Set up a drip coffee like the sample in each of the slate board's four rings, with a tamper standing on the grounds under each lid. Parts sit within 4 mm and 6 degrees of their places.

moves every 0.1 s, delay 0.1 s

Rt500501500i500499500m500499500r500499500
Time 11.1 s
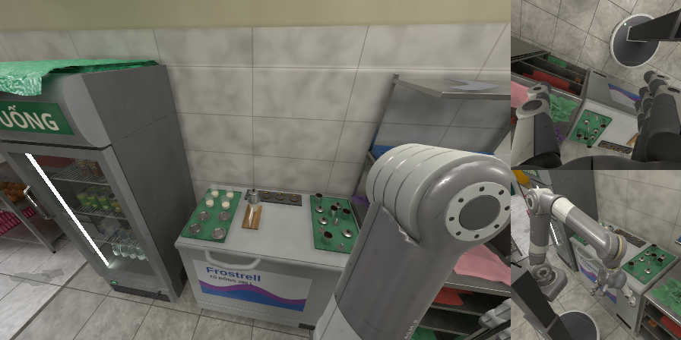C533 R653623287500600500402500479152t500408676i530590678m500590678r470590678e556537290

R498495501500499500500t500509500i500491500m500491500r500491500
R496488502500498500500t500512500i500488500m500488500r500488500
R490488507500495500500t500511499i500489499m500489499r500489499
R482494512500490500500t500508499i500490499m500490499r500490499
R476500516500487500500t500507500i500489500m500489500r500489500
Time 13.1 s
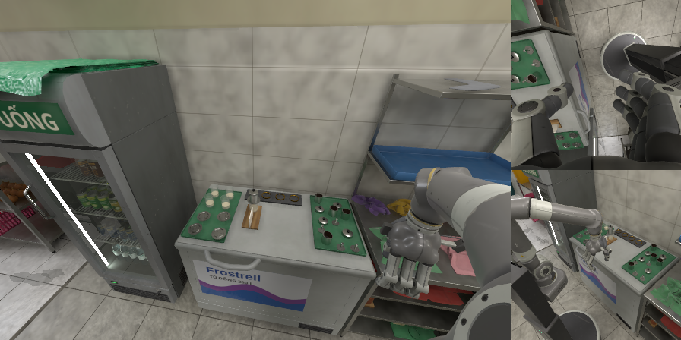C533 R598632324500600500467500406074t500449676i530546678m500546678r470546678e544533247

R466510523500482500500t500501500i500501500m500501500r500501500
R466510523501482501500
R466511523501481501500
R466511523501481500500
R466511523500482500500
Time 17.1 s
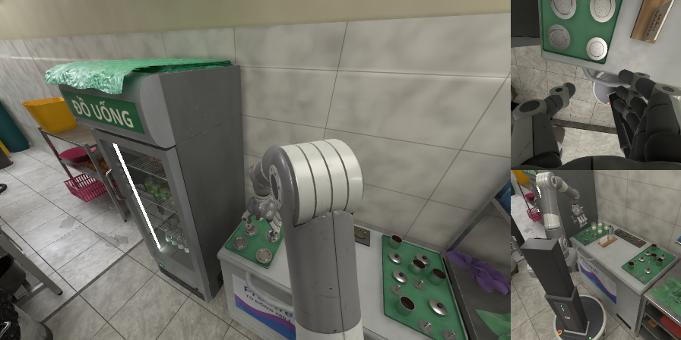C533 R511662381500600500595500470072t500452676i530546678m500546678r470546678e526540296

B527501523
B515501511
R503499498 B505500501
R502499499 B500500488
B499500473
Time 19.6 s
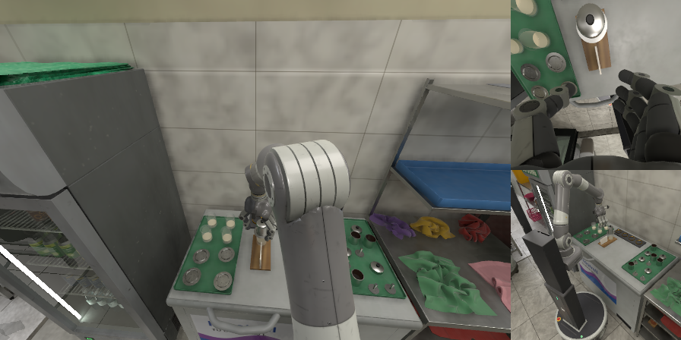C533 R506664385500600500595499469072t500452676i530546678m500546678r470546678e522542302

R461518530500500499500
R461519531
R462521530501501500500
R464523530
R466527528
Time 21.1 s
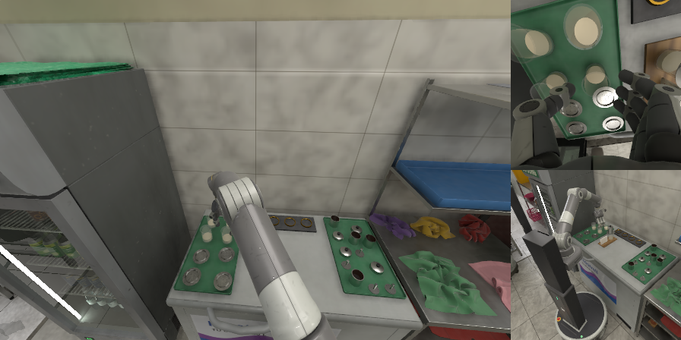C533 R465697417502600499595498468072t500452676i530546678m500546678r470546678e495582336

R500500500
hold
R501499500
hold
R502499501
hold
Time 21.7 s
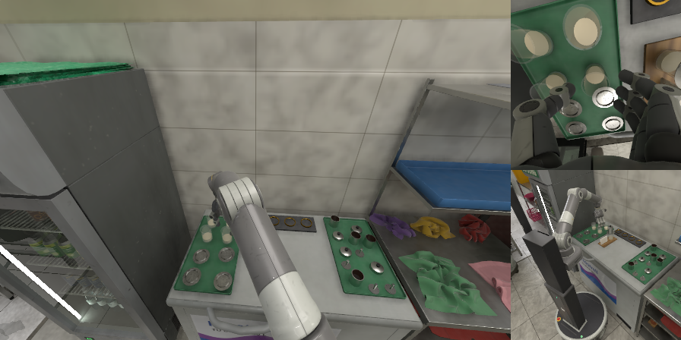C533 R465697417502600499595497468072t500452676i530546678m500546678r470546678e495583336

hold
hold
R500510497
R500521495
R500525496
R500522499
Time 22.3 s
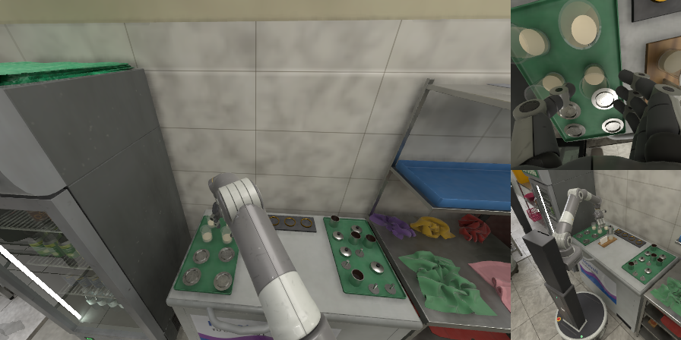C533 R466701416502600499595497468072t500452676i530546678m500546678r470546678e495584336

R500512500
hold
hold
hold
R499500500
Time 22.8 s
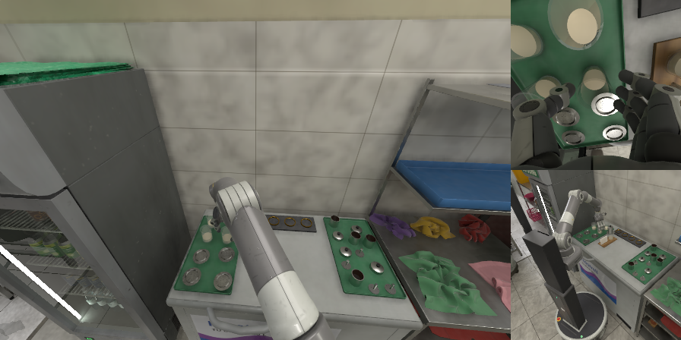C533 R466707416502600499595497468072t500452676i530546678m500546678r470546678e494587338

Rt500505500i500495500m500495500r500495500
hold
Rt500505500i500495500m500495500r500495500
R501500500t500505500i500495500m500495500r500495500
Rt500505500i500495500m500495500r500495500
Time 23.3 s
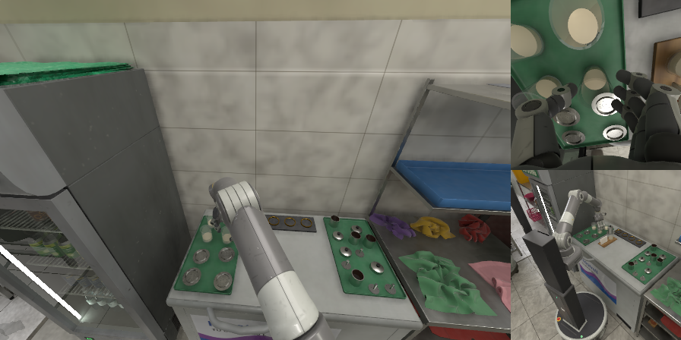C533 R465707416502600499595497468063t500456676i530542678m500542678r470542678e494587338

R501500500t500505500i500495500m500495500r500495500
R500500500t500505500i500495500m500495500r500495500
R501500500t500499500i500495500m500495500r500495500
Ri500495500m500499500r500495500
Ri500495500r500495500
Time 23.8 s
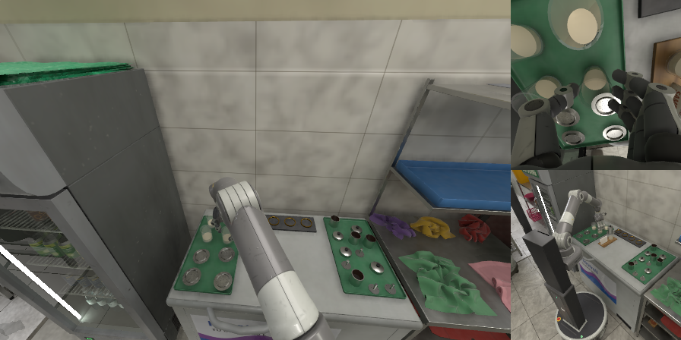C533 R466707416502600499595497468055t500459676i530535678m500537678r470535678e494587338

Ri500495500m500501500r500495500
Ri500495500r500495500
Ri500495500r500495500
Ri500495500r500495500
Ri500495500r500495500
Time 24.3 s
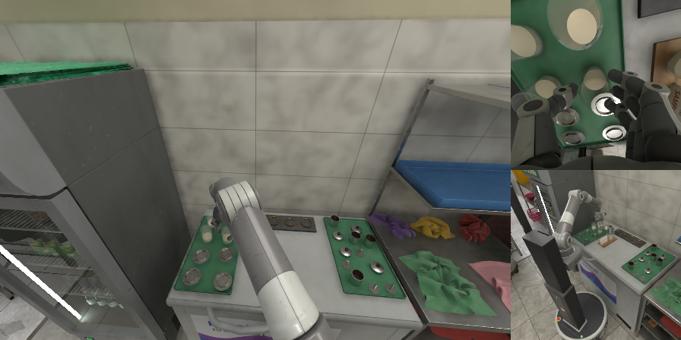C533 R466707416502600499595497468057t500458676i530527678m500538678r470527678e494587338

Ri500495500r500495500
Ri500495500r500495500
Ri500495500r500495500
R499500499i500500499r500495500
Ri500501500r500495500
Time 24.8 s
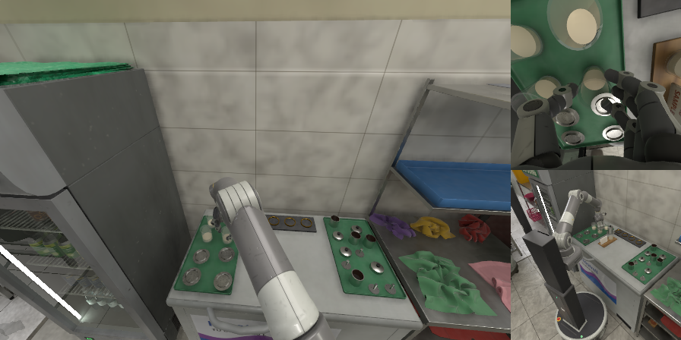C533 R466707416502600499595497468057t500457676i530522678m500538678r470521678e494587338

Rt500504499i500497499m500498499r500499499
Rt500511498i500492498m500494499r500496498
Rt500519496i500489497m500490498r500492497
Rt500520495i500490497m500490498r500490496
R500499500t500520495i500489497m500490498r500489497
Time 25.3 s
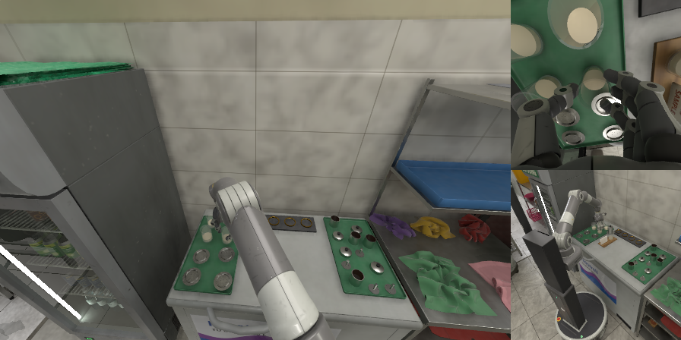C533 R465708416502600499595497468053t500459676i530521678m500535678r470519678e494587337

R500496501
R502492501
R504482502
R507473504
R515463509e514484498
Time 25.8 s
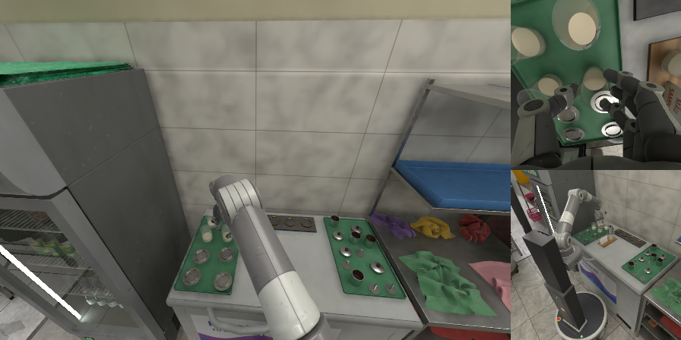C533 R467702416502600499595497468052t500460675i530521678m500535678r470519678e495585337

R523459514
R528457517
R530458517
R532462517
R536467518
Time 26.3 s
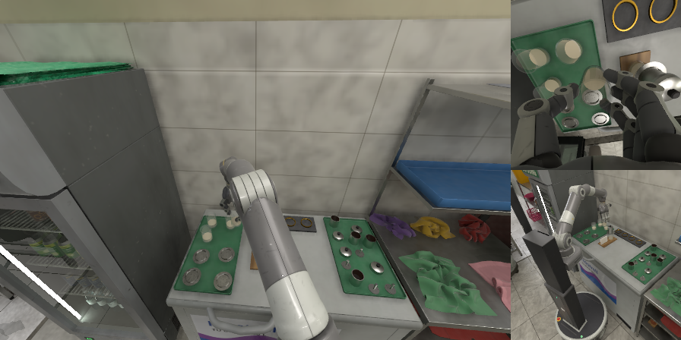C533 R480680425502600500595498468052t500460675i530521678m500535678r470519678e503576336

R542477519
R546486520
R549495520
R550501518
R550508516
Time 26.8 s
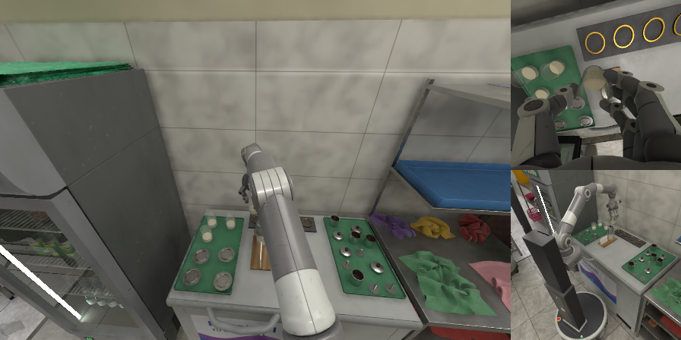C533 R505671436502600499595497468052t500460675i530521678m500535678r470519678e514577340

R549513514
R549516513
R549517511
R549517509
R549517508
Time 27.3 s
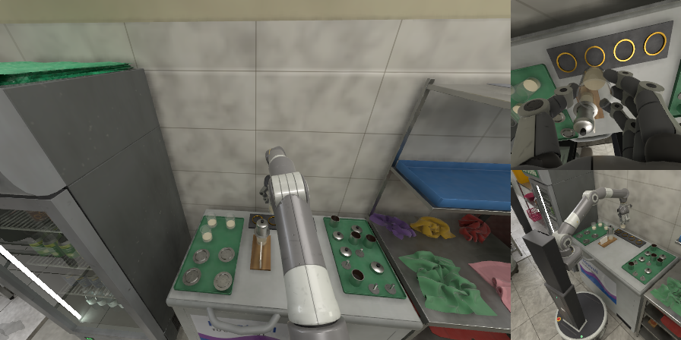C533 R532679443502600499595497469052t500460675i530521678m500535678r470519678e527585348

R550518506
R550518505
R549518503
R549518501
R549518500
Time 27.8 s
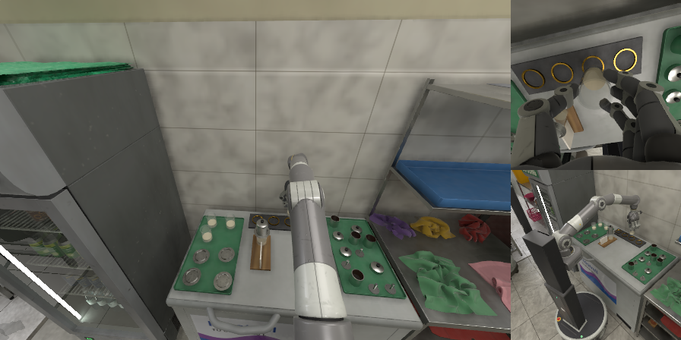C533 R560689446502600499595498468052t500460675i530521678m500535678r470518678e541595352

R547518499
R537515499
R526510499
R512504500
R503500500
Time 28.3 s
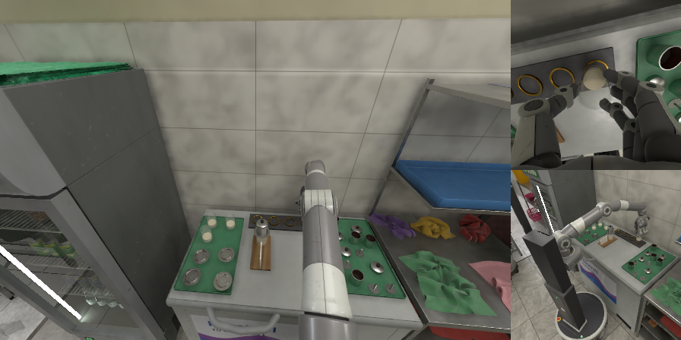C533 R580698446502600499595498468052t500460675i530521678m500535678r470518678e553604354

hold
R500499499
hold
R500499500
R500501500
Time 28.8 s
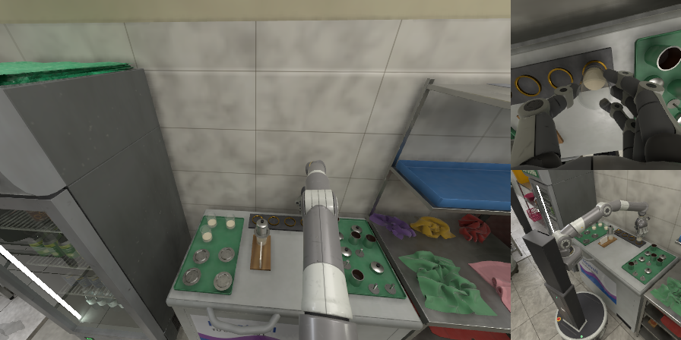C533 R580698446502600499595498468052t500460675i530521678m500535678r470518678e553604354

R501509499502501499500e503495499
R502516498503501499500
R501515498502500499500
R500511499
R500506500
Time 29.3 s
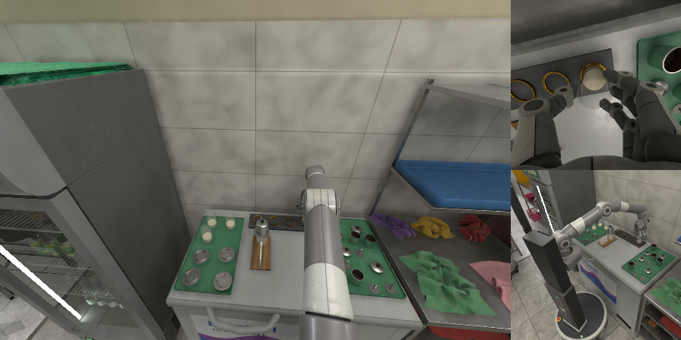C533 R581704446504600502595497468052t500460675i530521678m500535678r470518678e554603354

hold
hold
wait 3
R500500499
hold
hold
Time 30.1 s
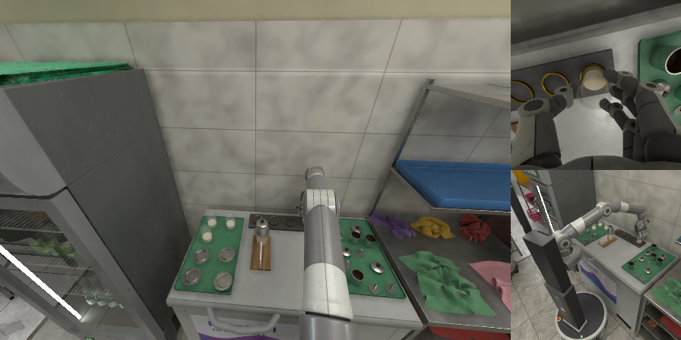C533 R581705445504600502595497468052t500460675i530521678m500535678r470518678e554603354

hold
R500501500t500510498i500494498m500495499r500495498
Rt500499500i500499500m500499500r500499500
Rt500498500i500502500m500502500r500502500
Rt500498500i500503500m500503500r500503500
R499500500t500497500i500504500m500504500r500505500
Rt500493500i500513500m500508500r500513500
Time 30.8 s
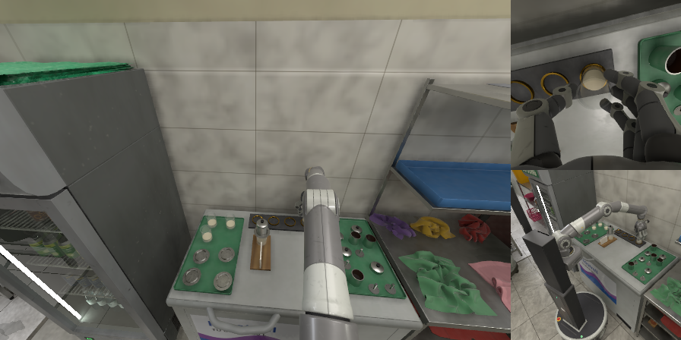C533 R581705446504600502595497468057t500457676i530522678m500537678r470520678e554603354

Rt500487500i500520500m500512500r500526500
Rt500491500i500525499m500508500
Rt500497500i500515499m500503500
Rt500503500
R500494500i500501500r500502500
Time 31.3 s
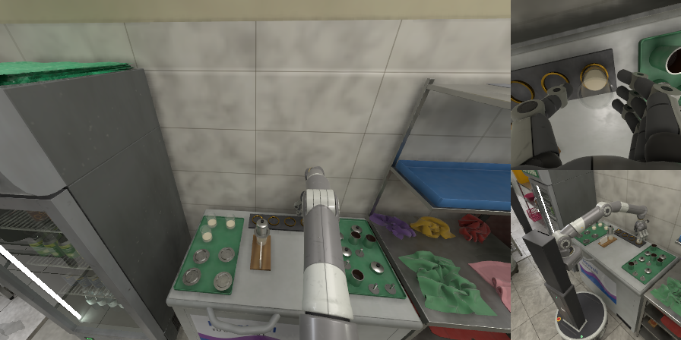C533 R581705446504600502595497468077t500447676i530546678m500547678r470545678e554603354

R500483500i500499500
R496476501
R489475503500501500500
R476482506499502500500
R463489511499503500500
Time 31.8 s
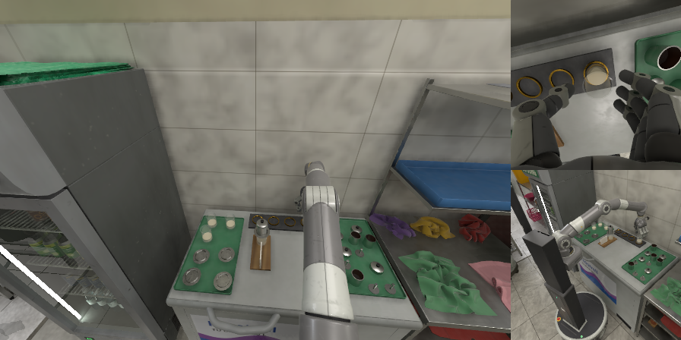C533 R579696446504600502594497467073t500451676i530547678m500547678r470547678e552599353

R453495512500505500500
R448497512500505500500
R447498510499505500500
R447499508499505501500
R447499506500505501500
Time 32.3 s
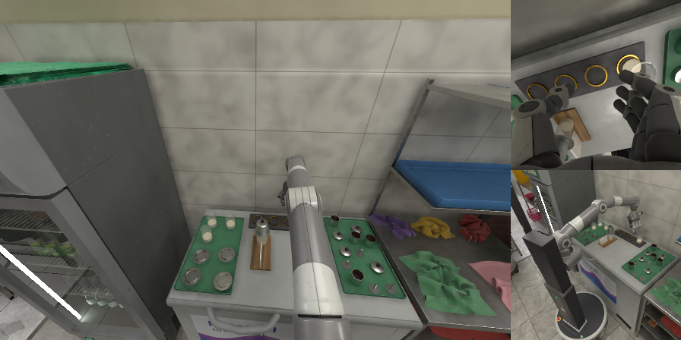C533 R553692452504600501591497459073t500451676i530547678m500547678r470547678e539603355

R446499503500505500500
R445498502500505500500
R445499500500506501500
R446500497500505501500
R447500494500505500500
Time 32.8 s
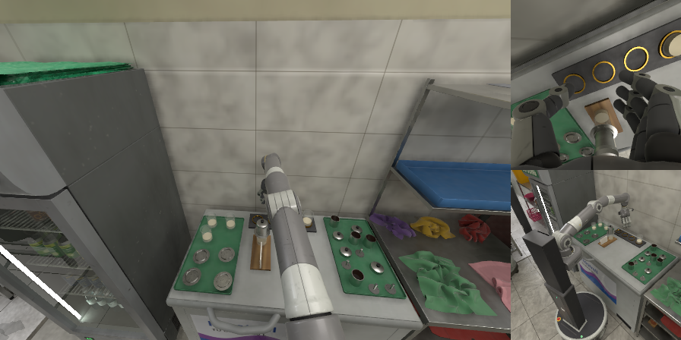C533 R523692453503600500586497450073t500451676i530547678m500547678r470547678e525607355

R447500493500505500500
R447501491500505501500
R448502488499506501500
R449501485499506500500
R450502483500505500500
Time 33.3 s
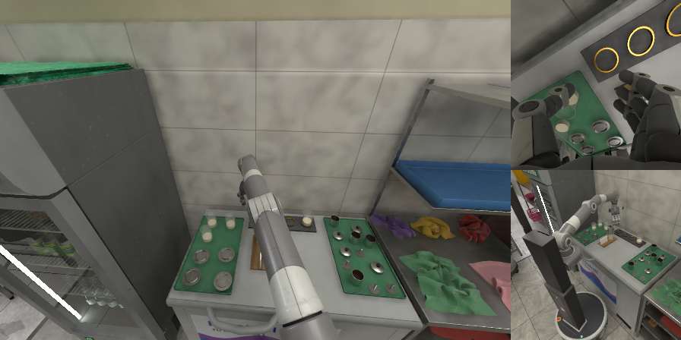C533 R493692448503600499580497441073t500451676i530547678m500547678r470547678e511609353

R450502481500505501500
R451502478500505501500
R452502477500505500500
R453503475500505500500
R454503473500505501500
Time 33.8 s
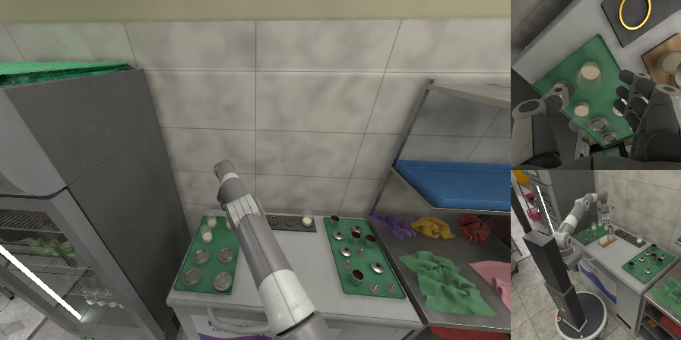C533 R466694437503600499574497433073t500451676i530547678m500547678r470547678e496605346

R455503471499505501500
R456503470499505500500
R462503474500504500500e484493487
R472502479500503500500
R485501487
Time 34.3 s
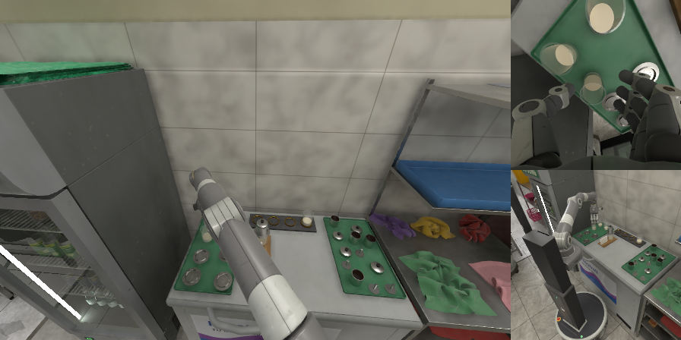C533 R442696421502600499567497426073t500451676i530547678m500547678r470547678e484601337

R494501495
R498501499
R500500499500500501500
hold
hold
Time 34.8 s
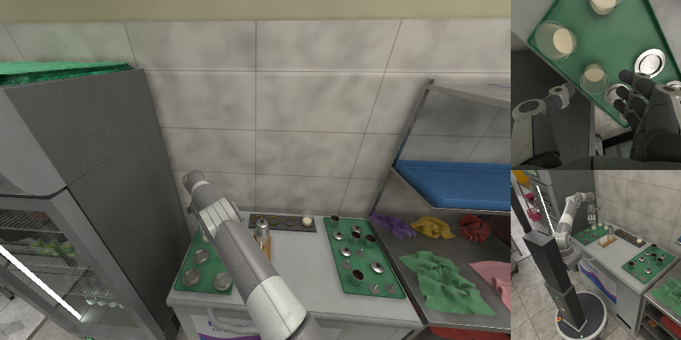C533 R437696417502600498566498425073t500451676i530547678m500547678r470547678e482600335

hold
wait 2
R501500501
R501500502
hold
hold
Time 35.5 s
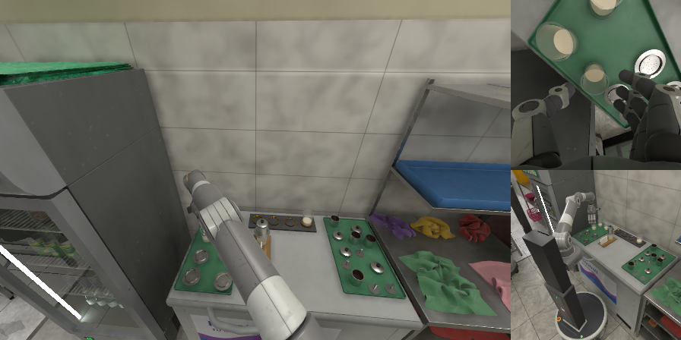C533 R437696418502600498566498425073t500451676i530547678m500547678r470547678e482600336

hold
R501512499
R500524499
R500527499
R500522500
R500513500
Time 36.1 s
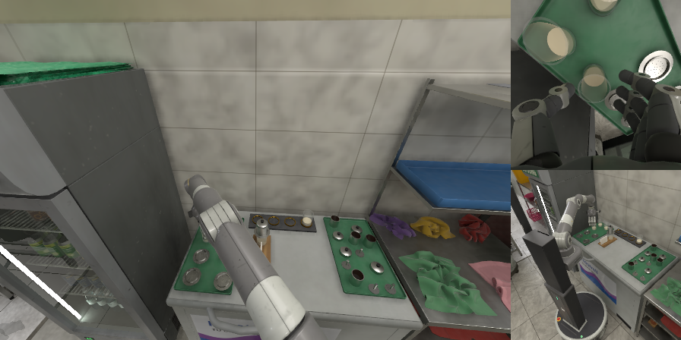C533 R438704418502600498566497425073t500451676i530547678m500547678r470547678e482604336

R500504500
hold
R500499499
hold
hold
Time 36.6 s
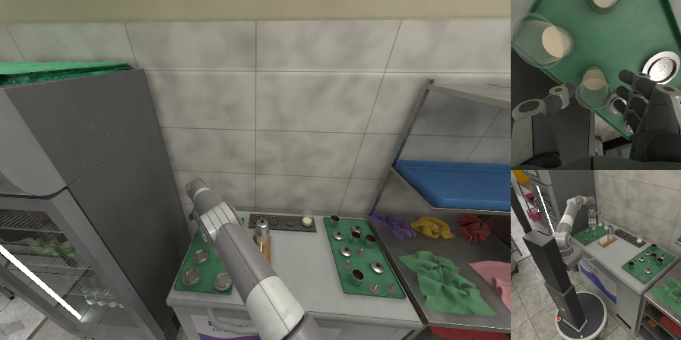C533 R438708418502600498566498425073t500451676i530547678m500547678r470547678e481605337

R500500500t500505500i500495500m500495500r500495500
hold
Rt500505500i500495500m500495500r500495500
Rt500505500i500495500m500495500r500495500
Rt500505500i500495500m500495500r500495500
Rt500505500i500495500m500495500r500495500
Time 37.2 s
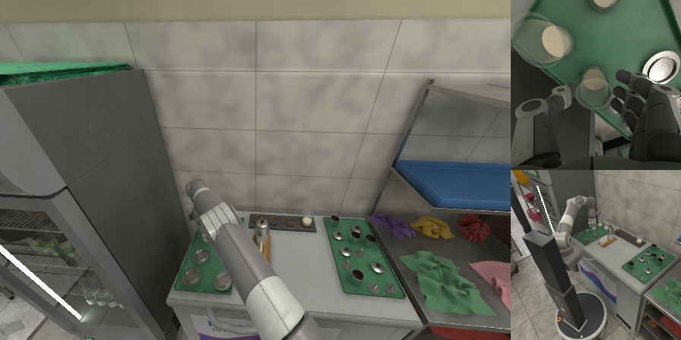C533 R437708418502600498566498425061t500456676i530541678m500541678r470541678e481605337

Rt500500501i500495500m500495500r500495500
R501500500t500499500i500495500m500495500r500495500
Ri500495500m500501500r500495500
Ri500495500m500501500r500495500
Ri500495500r500495500
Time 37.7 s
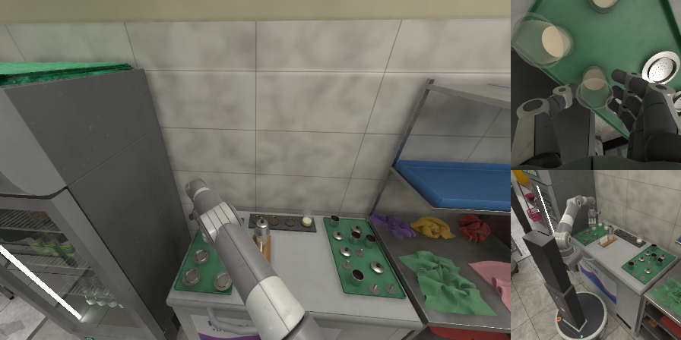C533 R438708418502600498566498425057t500457676i530533678m500537678r470534678e481605337

Ri500496500r500495500
Ri500496500r500495500
Ri500496500r500495500
Ri500496500r500495500
Ri500496500r500495500
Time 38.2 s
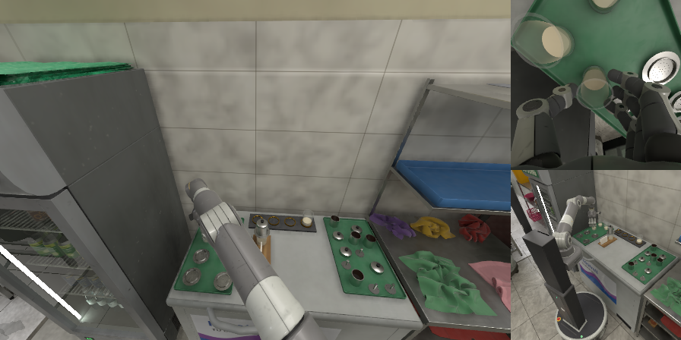C533 R438708418502600498566498425058t500457676i530527678m500538678r470526678e481605337

Ri500496500r500495500
Ri500496500r500495500
Ri500496500r500495500
R499500500i500501500r500495500
Rt500501500i500501500m500499500r500499500
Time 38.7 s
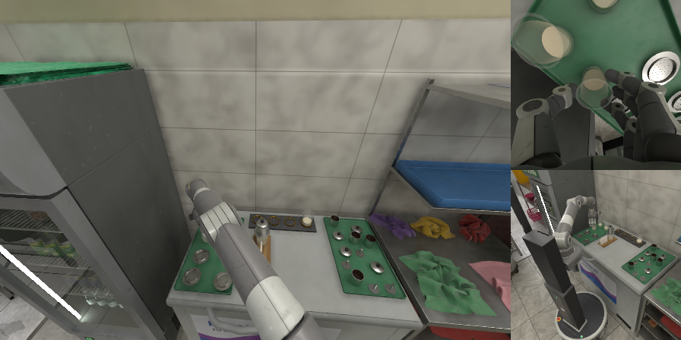C533 R438708418502600498566498425058t500457676i530523678m500538678r470520678e481605337

Rt500509498i500497499m500496499r500497498
Rt500517497i500492498m500492499r500494497
Rt500521495i500490497m500490498r500491496
Rr500490497
R500498500t500519496i500490497m500489498r500488497
R501495500
R502487501
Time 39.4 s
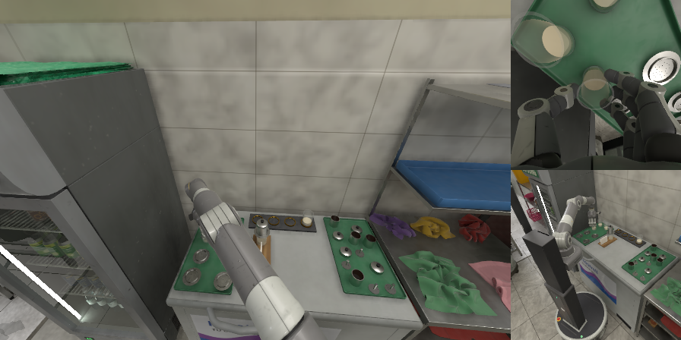C533 R437708418502600498566498425052t500460675i530522678m500536678r470519678e481606337

R504477502r500489496
R512468507500501500500
R523462513
R531461516499501500500
R533462517499502500500
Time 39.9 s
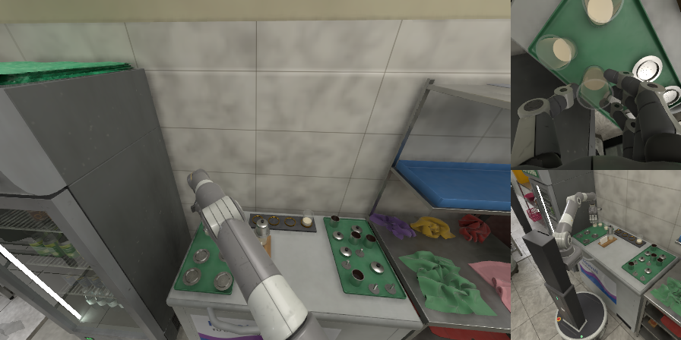C533 R443694421502600499566498424052t500460676i530521678m500535678r470518678e485598337

R535469518
R539479519500502500500
R545489520
R549493520500502499500
R551494519500503499500
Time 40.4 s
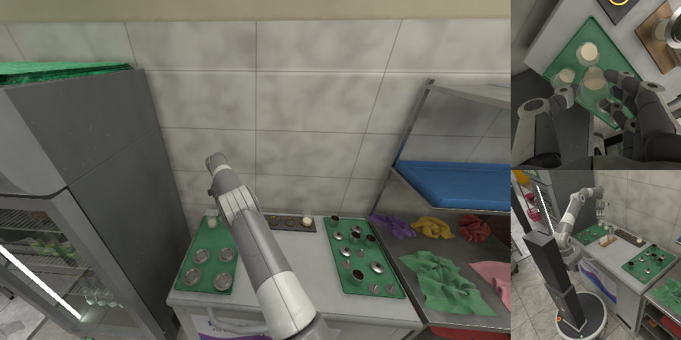C533 R464680432501600498563498422052t500460676i530521678m500535678r470518678e495593341

R550494517500503500500
R551495516500502500500
R551496514500502500500
R552497512500502500500
R552497511500502500500
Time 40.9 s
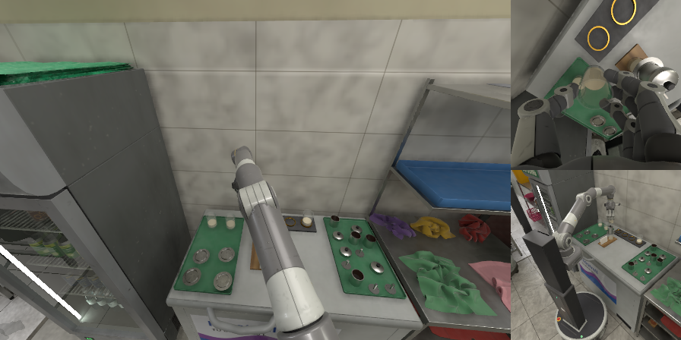C533 R492677441501600498559497420052t500460676i530521678m500535678r470518678e508592347

R552501509500502500500
R552507508500502499500
R550514506500502499500
R548519504501502500500
R548522502501502500500
